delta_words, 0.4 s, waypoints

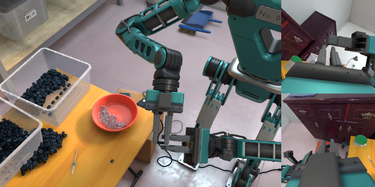R 57 615 371, -9 54 -83, -99 0 11, 17. L 77 651 384, -89 -42 -17, 9 -54 83, 17. Camera 954, 1 76 65, 100 -1 0

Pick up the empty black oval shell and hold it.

R tipaway 0 close 17 L left 19 up 9 near 4
